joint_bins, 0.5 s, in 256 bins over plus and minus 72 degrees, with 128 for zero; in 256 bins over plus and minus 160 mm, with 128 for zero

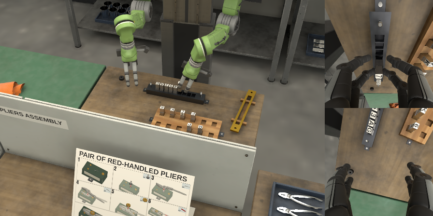R joints -3 -59 90 86 116 156 100, 348 -174 157, 2 5 -100, 96 28 4, 126, tips 18 -74 147, 18 74 147, -18 74 147, -18 -74 147. L joints -15 -53 64 98 150 133 -33, 300 58 80, -2 -31 -95, 100 -9 0, 34, tips 18 25 146, 18 -25 146, -18 -13 147, -18 14 147. Torso joints 746. Base. Camera 1652 297 1330, -68 -17 -71, -22 97 -3

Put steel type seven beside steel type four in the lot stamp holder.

128 128 128 128 128 128 128 255 128 128 128 128 128 128 128 128 128 128 128 128 129 130 123 127 132 123 130 69 128 128 128 128 128 128 128 128 128 128 128 128 128 128 128 128
